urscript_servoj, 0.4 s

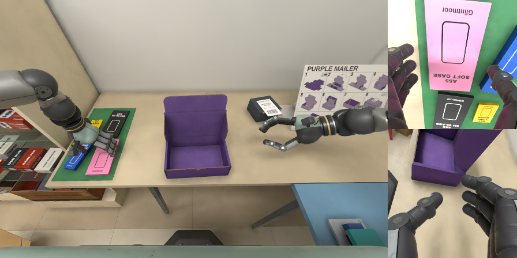R joints 88 90 -94 119 -39 37 116, 452 -253 172, 19 83 -53, 90 7 43, 26, tips 0 -22 145, 23 21 147, 0 21 147, -23 21 147. L joints 119 64 -131 112 -72 6 47, 463 385 64, 1 0 -100, -5 100 0, 99, tips 0 59 145, 23 -58 147, 0 -58 147, -23 -58 147. Torso joints 673. Base. Head 0 50. Camera 128 0 594, 64 0 -77, 0 -100 0
servoj([1.5276, 1.5687, -1.6467, 2.0747, -0.6834, 0.6425, 2.0174]) # right
rq_move(203) # right
set_thumb([0.000, -0.022, 0.145]) # right
set_index([0.023, 0.021, 0.147]) # right
set_middle([0.000, 0.021, 0.147]) # right
set_ring([-0.023, 0.021, 0.147]) # right
servoj([2.0855, 1.1159, -2.2818, 1.9489, -1.2555, 0.1059, 0.8202]) # left
rq_move(54) # left
set_thumb([0.000, 0.059, 0.145]) # left
set_index([0.023, -0.058, 0.147]) # left
set_middle([0.000, -0.058, 0.147]) # left
set_ring([-0.023, -0.058, 0.147]) # left
set_torso([0.673])
set_base([0.000, 0.000, 0.0000])
set_head([-0.0011, 0.8724])

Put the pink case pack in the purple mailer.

servoj([1.5266, 1.5639, -1.6476, 2.0704, -0.6826, 0.6425, 2.0176]) # right
rq_move(202) # right
servoj([2.0824, 1.1119, -2.2818, 1.9438, -1.2534, 0.1073, 0.8188]) # left
rq_move(52) # left
set_thumb([0.000, 0.060, 0.145]) # left
set_base([0.000, 0.000, 0.0002])
